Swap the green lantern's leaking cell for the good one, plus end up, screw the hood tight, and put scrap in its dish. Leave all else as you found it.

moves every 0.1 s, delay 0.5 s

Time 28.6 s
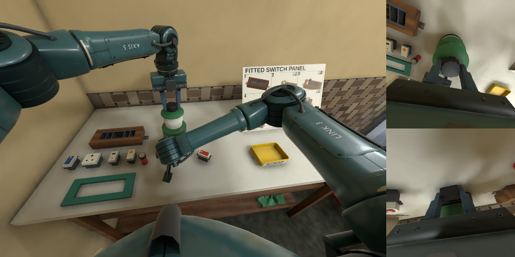C541 R482604341494576565400500491039e555537319 L480563358500600500587500549040e435509298 E491541

L500500500500447500500
L500500500500447500500
L500500500501451501500
L500500500501469501500
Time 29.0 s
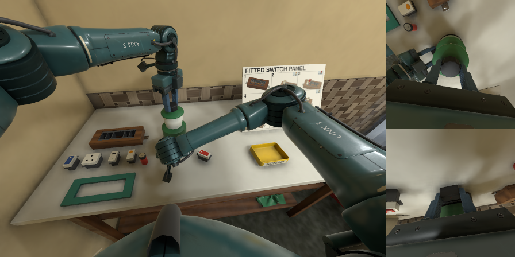C541 R482604341494576565400500491039e555537319 L480563358500600500516500599040e436507298 E491541

L500500500500489501500
L500500500500498500500
hold
L500500500501500500514
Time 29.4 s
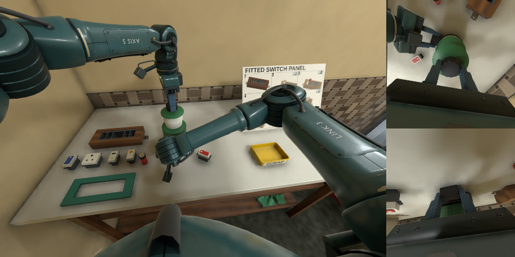C541 R482603341494576564400500491039e555537319 L480562358501600500451501587040e438504297 E491541

hold
hold
hold
L500500500500504500500
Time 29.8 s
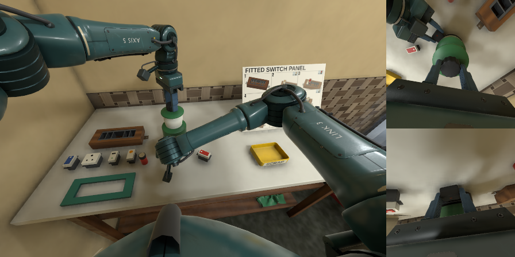C541 R482603341494576564400500491039e555537319 L480562358501600499443501582040e438504297 E491541

L500500500500522500500
L500500500500542500500
L500500500500551500500
L500500500500553500500
